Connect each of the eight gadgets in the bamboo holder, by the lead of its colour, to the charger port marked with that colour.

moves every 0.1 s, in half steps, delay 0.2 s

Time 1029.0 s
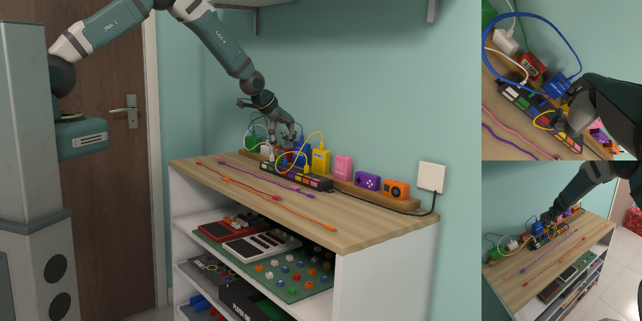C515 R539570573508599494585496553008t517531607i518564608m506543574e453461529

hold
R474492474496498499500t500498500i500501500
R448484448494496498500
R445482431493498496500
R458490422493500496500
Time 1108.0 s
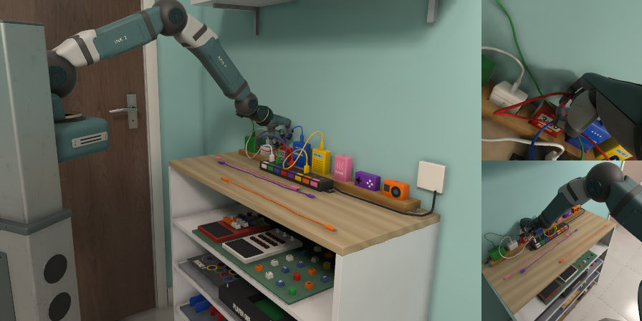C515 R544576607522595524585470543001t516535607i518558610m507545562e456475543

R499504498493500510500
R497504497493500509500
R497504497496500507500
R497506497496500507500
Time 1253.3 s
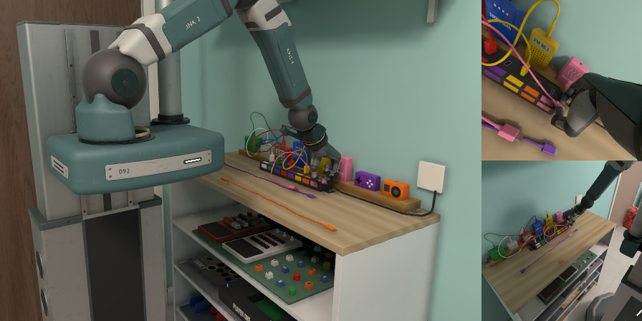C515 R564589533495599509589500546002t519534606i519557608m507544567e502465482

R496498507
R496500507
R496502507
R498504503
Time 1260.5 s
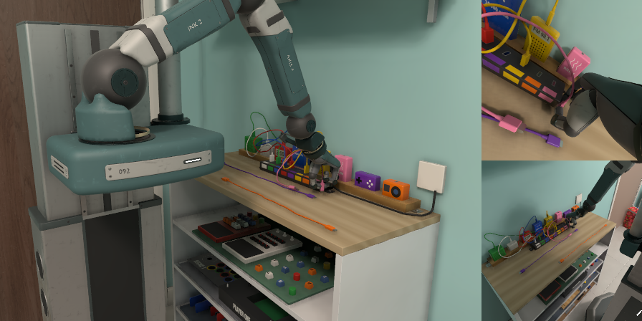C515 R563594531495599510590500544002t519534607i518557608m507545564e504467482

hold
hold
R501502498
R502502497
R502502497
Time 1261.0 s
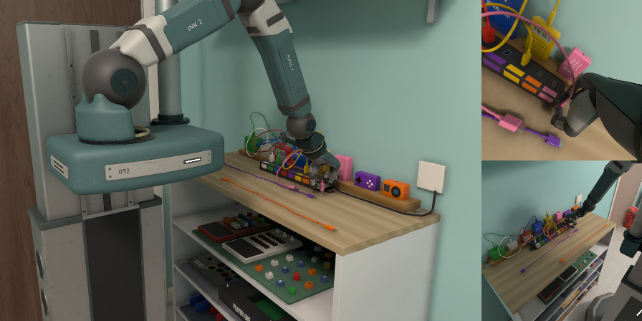C515 R563594530495599510590500544002t519534607i518557608m507545564e504467482

R502502497
R502502497
R502502497t499505498m500500499
R502502497
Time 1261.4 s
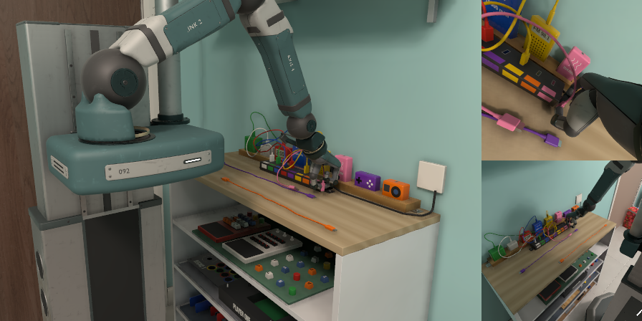C515 R564594530495599510590500544002t519534607i518557608m507545564e504467482

hold
R501502498500500500500
hold
hold
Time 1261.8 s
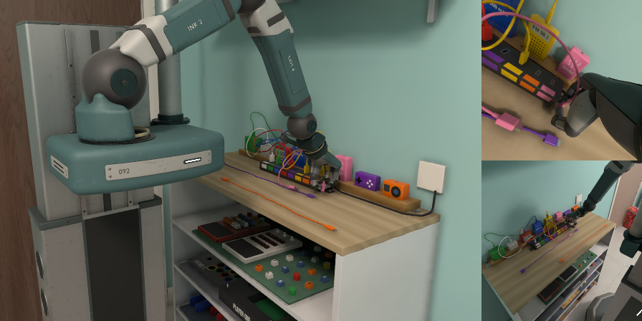C515 R564594530495599510590500544002t518534607i518557608m507545563e504467482

Rt500511495i502489495m500500501
Rt502519489i504483489m500500502
Rt503525484i506478484m500500501
R501500498t503525483i506477483
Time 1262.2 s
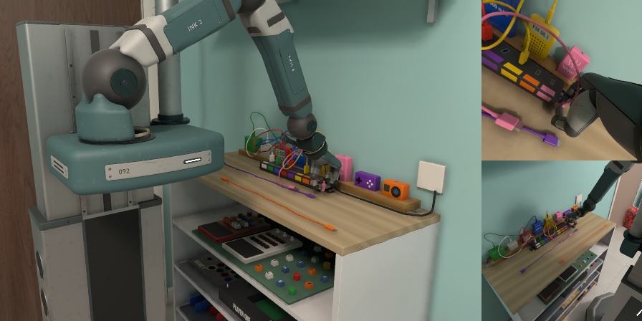C515 R564594530495599510590500544002t518534607i518557608m507545564e504467482

R500498500m500500499
R500494500
R498482499501498498500
R499468497501498496500
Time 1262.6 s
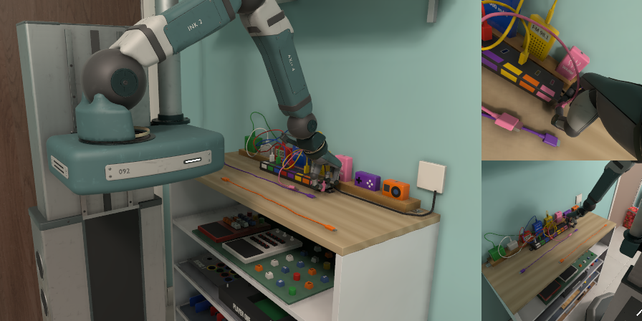C515 R564593530495599510590500544002t518534607i518556608m507545564e504467482

R501450498504498491500
R502436501506496487500
R505424508505494484500
R509418515506492483500
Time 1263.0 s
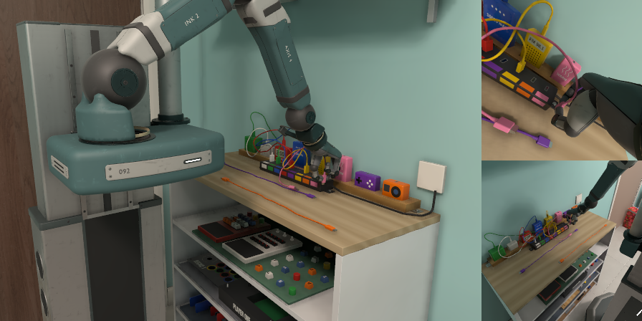C515 R565584530501599512589493546002t518534607i518557608m507545563e500460479

R518420524508492481500
R528430530506492480500
R541452536508494481500
R551472543506494483500
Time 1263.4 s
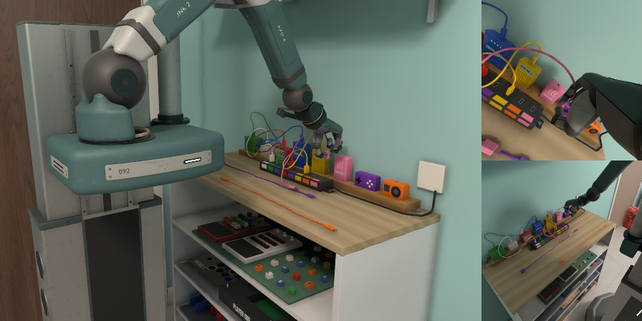C515 R569567534515597517584479550002t518534607i518557608m507545563e494453476

R555488543505496484500
R553496539505496484500
R532498524
hold
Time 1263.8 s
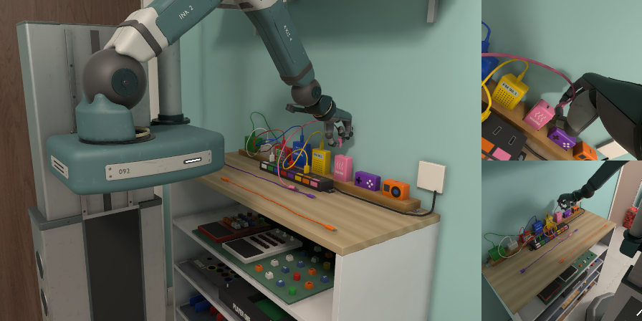C515 R581563543525594522579467552002t518534607i518557608m507545563e498458479

R500498500501500498500
hold
hold
hold
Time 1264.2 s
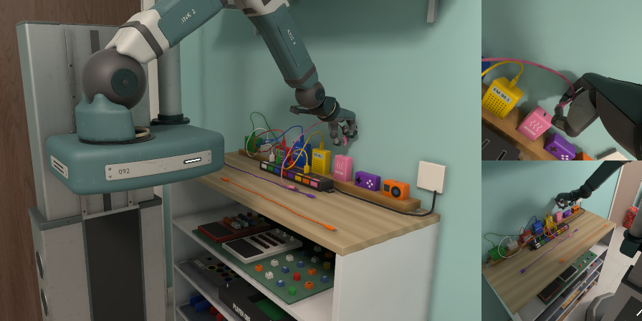C515 R582563544527594522578465551002t518534607i518557608m507545563e499459480

hold
hold
hold
hold
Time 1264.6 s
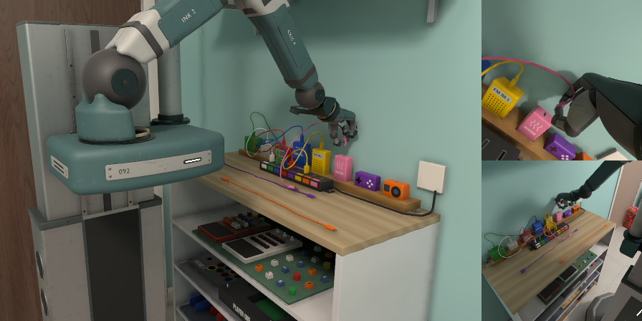C515 R582563544527594522578465551002t518534607i518557608m507545563e499459480

R500510500
R503518499499500497500
R504522501
R502522501501500496500
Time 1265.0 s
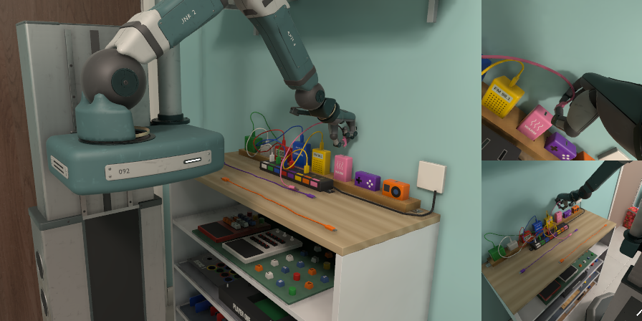C515 R582565544528593522578465552002t518534607i518557608m507545563e499460480

R502518501
R502516501
R500510500500500500500
R500506500
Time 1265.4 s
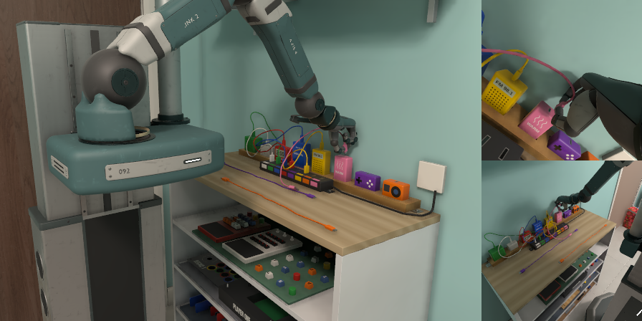C515 R583569545529593523577463552002t518534607i518557608m507545563e501463482

R500504500
R500504500
hold
hold
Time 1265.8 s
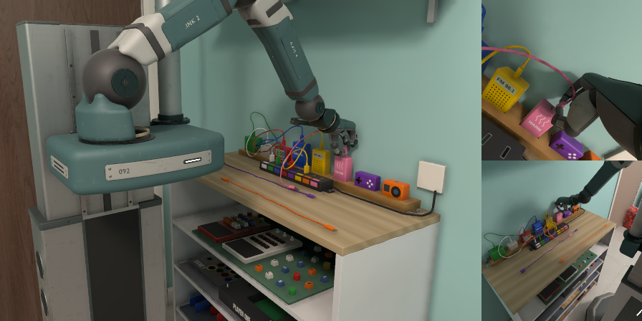C515 R583570545529593523577463552002t518534607i518557608m507545563e502464482

hold
hold
hold
R498498499
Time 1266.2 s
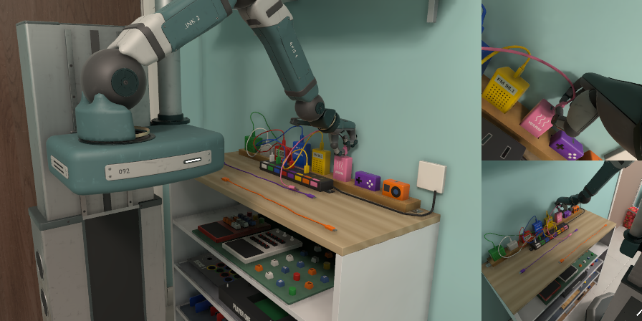C515 R583570545529593523577463552002t519534607i518557608m507545563e502464482

R498492499
R500492500
hold
R497498505
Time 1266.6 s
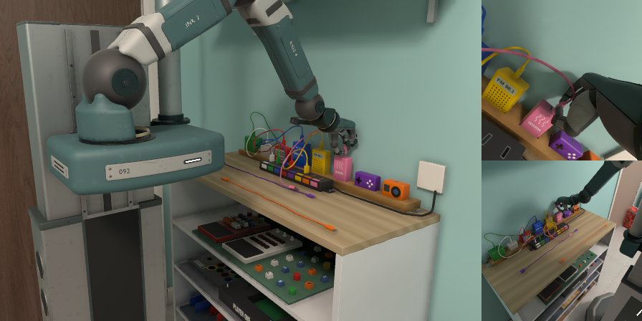C515 R583569545529593523577463552002t519534607i518557608m507545563e501463482

R493500507502500501500
R494502506
hold
R500504500
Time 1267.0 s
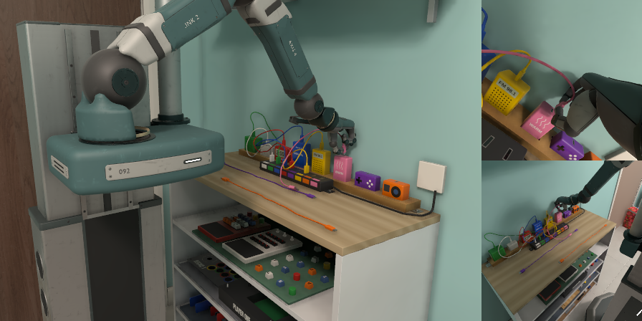C515 R582569546529593524577463552002t519534607i518557608m507545563e501463482

R500504500
R500504500
R500504500
hold
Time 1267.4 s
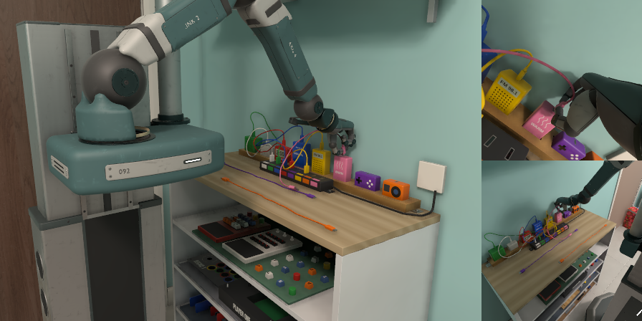C515 R582570546529593524577463552002t519534607i518557608m507545563e501464482

hold
hold
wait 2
R498500499496500502500
R496500499493498507500
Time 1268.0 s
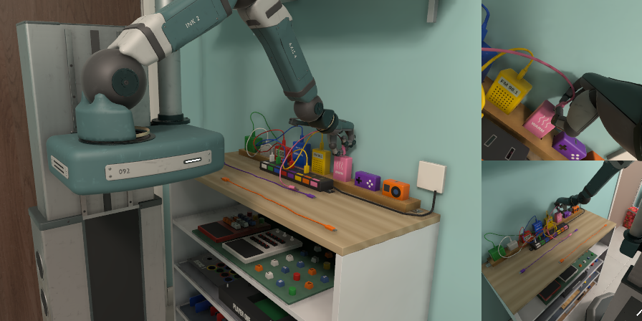C515 R582570546529593524577463552002t519534607i518557608m507545563e501464483

R496500499493498507500
R497500501493498507500
R497500501493498507500
R496502499493500507500
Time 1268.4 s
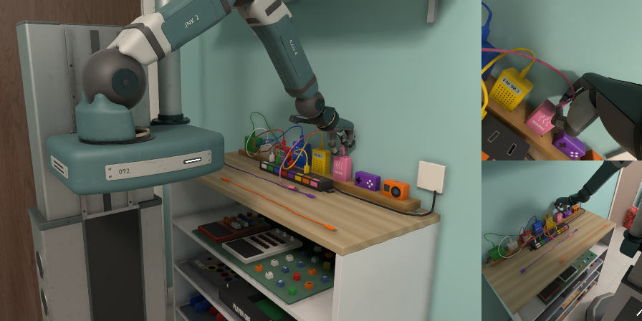C515 R581570546524595519578470554002t519534607i518557608m507545563e501463482

R497502498493500507500
R496502499492498509500
R496502499493498507500t501525482i505477481m500500499
R497502498494498506500
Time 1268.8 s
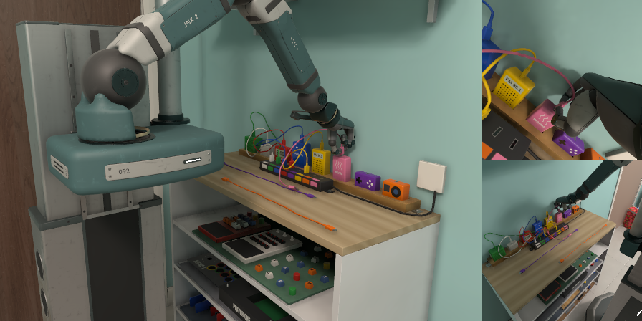C515 R581570545518597514579477556002t519534607i518557608m507545563e500463482

R497502498495498504500
R498504499495500504500
R498504499498500503500
hold
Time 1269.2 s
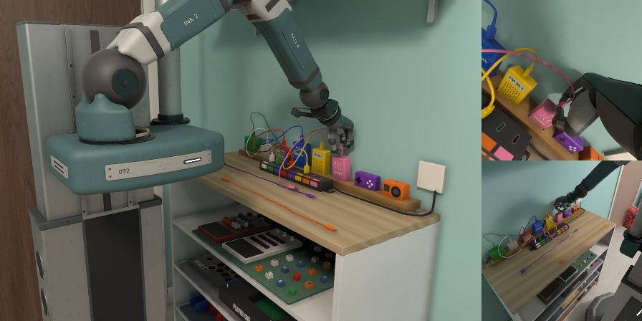C515 R580570545515598511579482558001t517534607i519557609m507545562e500463482

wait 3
Rt502521486i504479484
Rt501517490i503483488
Rt501515491i503485489
Rt501513493i503486491
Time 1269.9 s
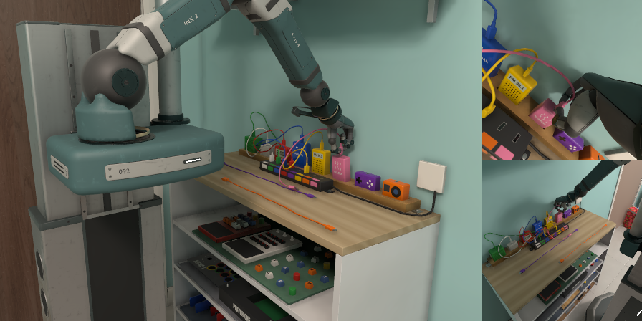C515 R580570545514598510580483558002t517534607i519557609m507545562e500462482

Rt501512493i503487491
Rt501511494i503488492
R498504499i502489493
Rt500510495
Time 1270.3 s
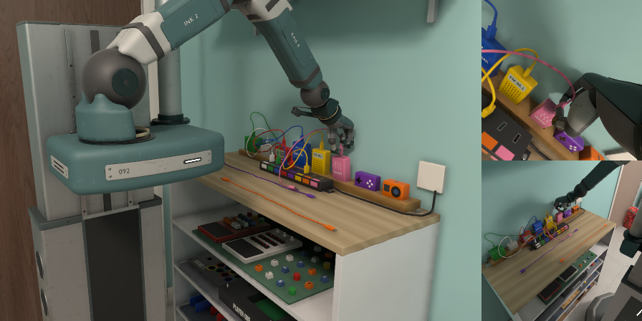C515 R580570545514598510580483558002t517534607i518557608m507545562e500463482

hold
Ri502490494
hold
Rt500509496
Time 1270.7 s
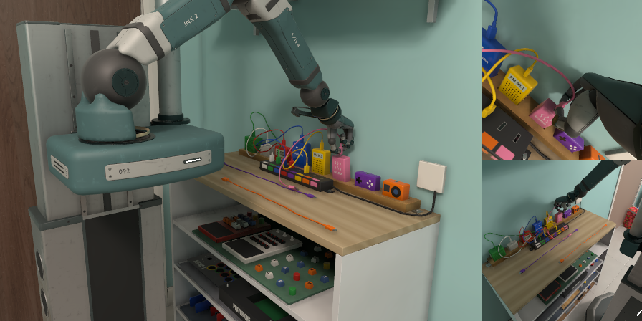C515 R580570545514598510580483558002t517534607i518557608m507545562e500462482

hold
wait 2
Rt501508496i502491495
Rt501507497i502492496
hold
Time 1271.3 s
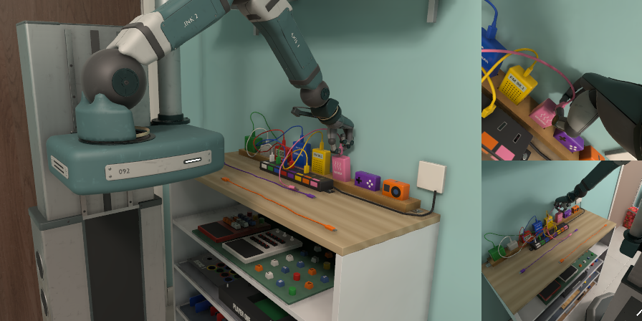C515 R580570545514598510580483558002t517534607i518557608m507545562e500462482

Rt500506498i501493496
R498502499502502501500
R498502499505506503500
R498502499507508504500
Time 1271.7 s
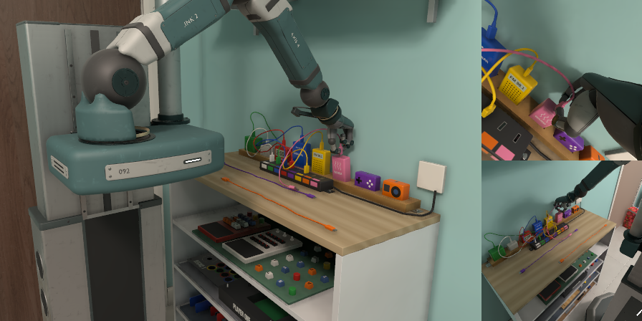C515 R580570545514598510580483558002t517534607i519557608m507545562e500462482

R498502499507508504500
R498502499507508504500
R498502499507508504500
Ri501494497
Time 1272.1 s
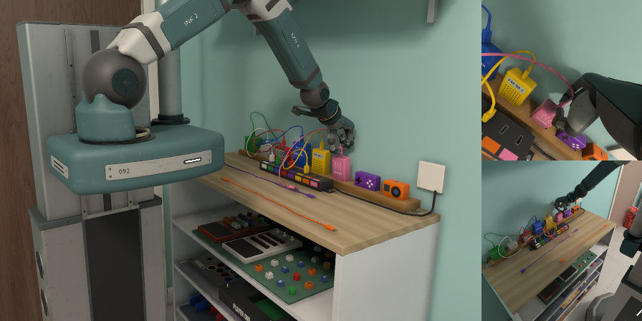C515 R579570545512598514583482553002t517534607i518557608m507545562e500462482

R500502500502502501500t501505498
hold
hold
hold
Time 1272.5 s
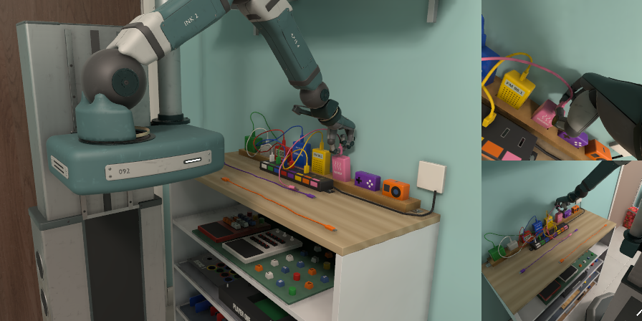C515 R579570545510598517585483550002t517534607i518557608m507545562e500462482

Rt501510496i502491495m500500501
Rt502514493i503486492
Rt502515492i503486491
hold
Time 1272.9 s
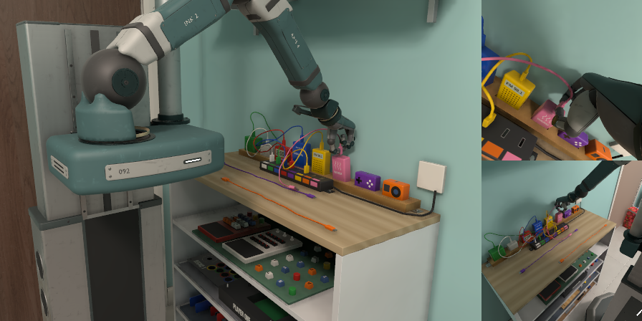C515 R579570545510598517585483550002t517534607i519557608m507545563e500462482

R500504500
Rm500500499
hold
R499506502
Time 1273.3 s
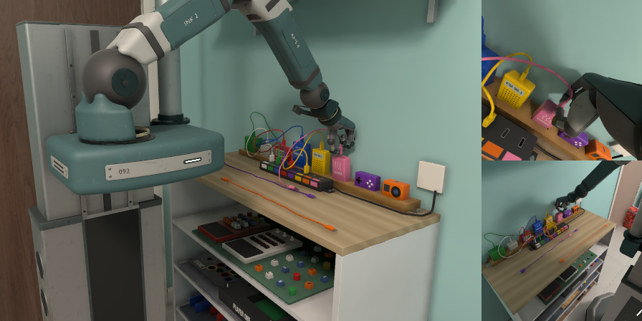C515 R579570545510598517585483550002t517534607i519557608m507545563e500462482

hold
hold
hold
R498508499
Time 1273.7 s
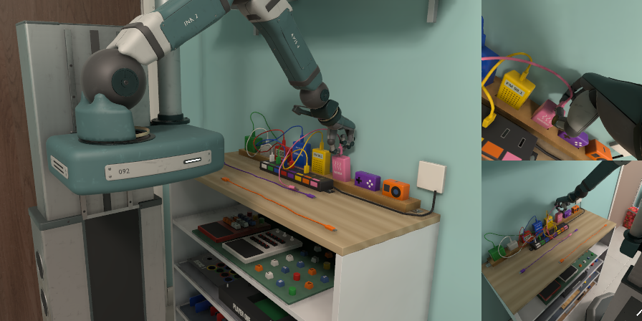C515 R579570545510598517585482550002t517534607i519557608m507545562e500463482

hold
hold
R499508502
hold
hold
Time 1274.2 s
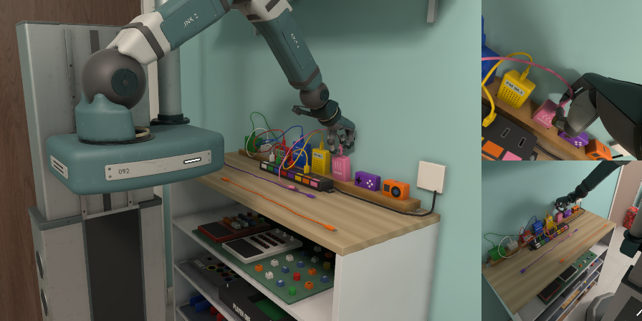C515 R579570545511598517585482549002t517534607i519557608m507545562e500462482

Rt503518490i504483489
Rt504526483i506477482m500500501
Rt504527482i506476481
Ri506475480
